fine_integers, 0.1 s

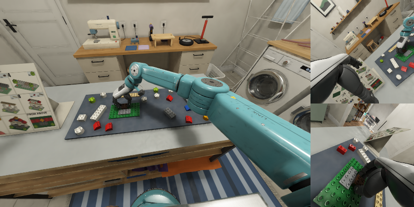R 560 114 896, 2 1 -100, 1 100 1, 26, tips 15 26 124, 24 67 125, 6 67 125. L 382 406 1234, 0 0 -100, -100 0 0, 96, tips 15 12 123, 21 -106 124, 4 -106 125. Base. Head -7 47. Camera 163 -10 1318, 68 -8 -73, -12 -99 0
56018,11360,89593,195,31259,135,2561,1477,2611,12403,2381,6651,12505,585,6694,12474,38187,40604,123408,-22205,22202,-12,9600,1515,1196,12310,2119,-10565,12424,408,-10618,12530,0,0,0,-1198,8217

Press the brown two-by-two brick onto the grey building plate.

55999,11249,88993,192,31298,27,1095,1752,5077,11574,2190,5343,12143,542,5563,12091,38354,40619,123365,-22214,22214,0,9600,1515,1196,12310,2119,-10565,12424,408,-10618,12530,5,5,1,-1173,8219
